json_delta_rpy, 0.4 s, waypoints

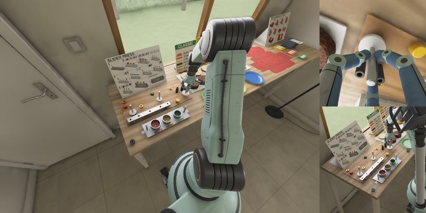R 437 -300 70, -1 0 -100, 14 99 0, 6, tips 0 -12 146, 9 5 146, -9 5 146. Base. Head -30 55. Camera 35 173 670, 50 -29 -82, -50 -87 0

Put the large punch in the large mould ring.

{"arm": {"position": {"x": -22.4, "y": 61.4, "z": 37.9}, "rotation": {"roll": -0.1, "pitch": -0.1, "yaw": -4.5}, "grip": 0.00, "thumb": {"thumb_x": 0.0, "thumb_y": 12.5, "thumb_z": -6.5}, "index": {"index_x": -14.7, "index_y": -8.5, "index_z": -9.6}, "middle": {"middle_x": 14.9, "middle_y": -9.3, "middle_z": -9.8}}, "base": {"forward": 0.0, "left": 0.1, "turn_left": 0.0}}
